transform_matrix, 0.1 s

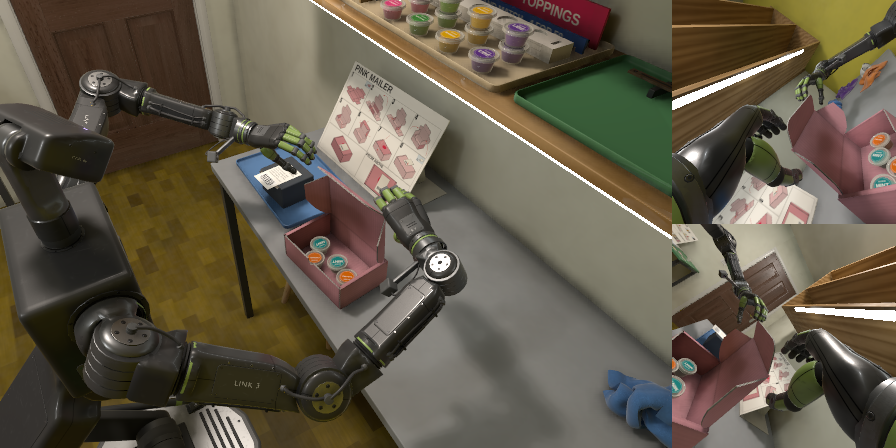R 610 -124 1042, 33 72 -61, -13 68 72, 68, tips 15 5 124, 21 88 125, 4 88 125, -13 89 122, -27 90 109. L 542 150 1036, 54 -55 -63, -18 66 -73, 68, tips 15 -5 124, 21 -88 125, 4 -88 125, -13 -89 122, -27 -88 110. Base. Camera 89 -751 1775, 38 62 -68, 85 -52 0
right matrix: -0.936 -0.128 0.329 0.610 0.159 0.678 0.718 -0.124 -0.315 0.724 -0.614 1.042; gripper: 0.068; thumb: 0.015 0.005 0.124; index: 0.021 0.088 0.125; middle: 0.004 0.088 0.125; ring: -0.013 0.089 0.122; little: -0.027 0.090 0.109
left matrix: -0.822 -0.178 0.540 0.542 -0.507 0.660 -0.554 0.150 -0.257 -0.730 -0.633 1.036; gripper: 0.068; thumb: 0.015 -0.005 0.124; index: 0.021 -0.088 0.125; middle: 0.004 -0.088 0.125; ring: -0.013 -0.089 0.122; little: -0.027 -0.088 0.110
base: 0.000 0.000 0.000

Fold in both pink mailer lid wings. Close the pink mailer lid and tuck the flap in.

right matrix: -0.935 -0.129 0.329 0.613 0.159 0.677 0.718 -0.120 -0.315 0.725 -0.613 1.041; little: -0.028 0.091 0.109
left matrix: -0.837 -0.081 0.542 0.575 -0.459 0.643 -0.613 0.136 -0.299 -0.762 -0.575 1.042; middle: 0.004 -0.089 0.125; little: -0.027 -0.091 0.108
